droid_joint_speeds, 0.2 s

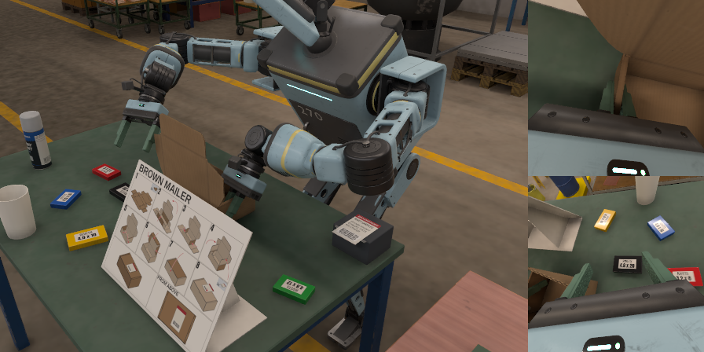R joints 129 60 -91 115 63 -51 47, 621 -229 142, 68 30 -67, 35 -93 -7, 88. L joints 122 26 -100 117 -138 85 -82, 547 67 26, 63 1 -78, 2 -100 1, 8. Torso joints 265. Base. Camera 1153 883 727, -58 -64 -50, -74 67 0

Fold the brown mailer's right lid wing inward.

[-0.08, -0.05, 0.05, 0.60, -0.71, -0.72, 1.20, 0.18, 0.00, -0.01, 0.00, -0.01, 0.00, 0.00, 0.00, 0.93, 0.002, 0.000, 0.000, 0.00]
